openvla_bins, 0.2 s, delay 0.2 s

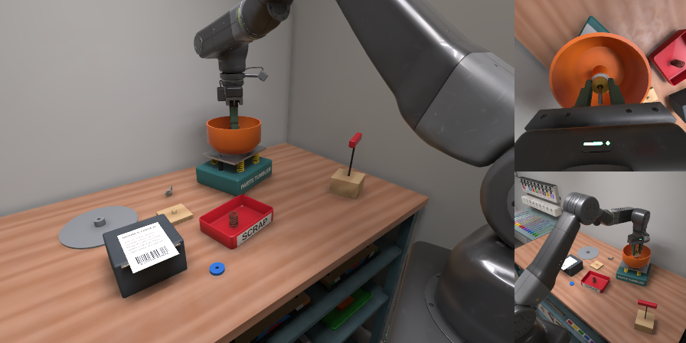R -70 -137 830, 0 91 42, 15 41 -90, 29. Base. Camera 402, 0 -91 -42

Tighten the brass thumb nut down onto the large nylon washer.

128 128 128 128 139 133 0 128 128 128
